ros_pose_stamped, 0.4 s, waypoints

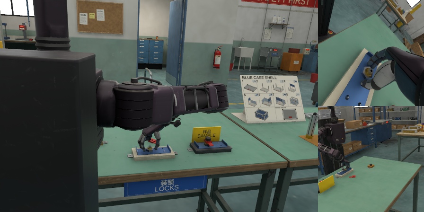R 469 -189 34, 0 0 -100, -25 97 0, 37, tips 13 14 105, 20 64 105, 6 64 105, -9 34 55, -18 33 50. Base. Camera -447 -227 504, 95 1 -30, 3 -100 5
pose: {position: {x: 0.4690, y: -0.1889, z: 0.0342}, orientation: {x: -0.127, y: 0.992, z: -0.002, w: 0.001}}
gripper: {position: 0.0370}
thumb: {thumb_x: 0.0125, thumb_y: 0.0144, thumb_z: 0.1047}
index: {index_x: 0.0202, index_y: 0.0638, index_z: 0.1052}
middle: {middle_x: 0.0057, middle_y: 0.0641, middle_z: 0.1051}
ring: {ring_x: -0.0087, ring_y: 0.0339, ring_z: 0.0552}
little: {little_x: -0.0182, little_y: 0.0327, little_z: 0.0503}
base: {forward: 0.0000, left: 0.0000, turn_left: 0.000}

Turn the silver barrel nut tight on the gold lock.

pose: {position: {x: 0.4687, y: -0.1878, z: 0.0331}, orientation: {x: -0.501, y: 0.865, z: -0.003, w: -0.002}}
gripper: {position: 0.0371}
thumb: {thumb_x: 0.0124, thumb_y: 0.0144, thumb_z: 0.1047}
index: {index_x: 0.0202, index_y: 0.0639, index_z: 0.1052}
middle: {middle_x: 0.0057, middle_y: 0.0640, middle_z: 0.1051}
ring: {ring_x: -0.0087, ring_y: 0.0339, ring_z: 0.0553}
little: {little_x: -0.0180, little_y: 0.0328, little_z: 0.0496}
